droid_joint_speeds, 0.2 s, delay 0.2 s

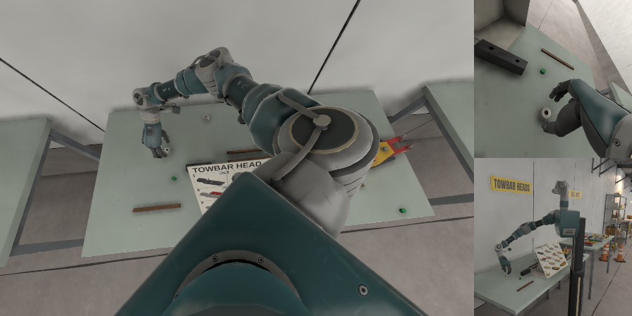R joints 66 23 -100 52 -56 68 71, 531 -75 47, -1 0 -100, -54 84 0, 51, tips 15 14 124, 24 80 125, 6 80 125, -10 40 66, -21 39 60. Torso joints 882. Base. Head -49 69. Camera 91 -46 727, 23 -27 -93, -76 -65 0

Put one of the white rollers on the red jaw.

[-0.10, -0.13, 0.03, -0.32, 0.02, 0.06, -0.18, 0.56, -0.001, 0.024, 0.000, 0.000, -0.026, 0.000, 0.000, -0.026, 0.000, 0.000, 0.000, 0.000, 0.000, 0.000, 0.000, 0.000, 0.000, 0.000, 0.00, 0.00, 0.00]
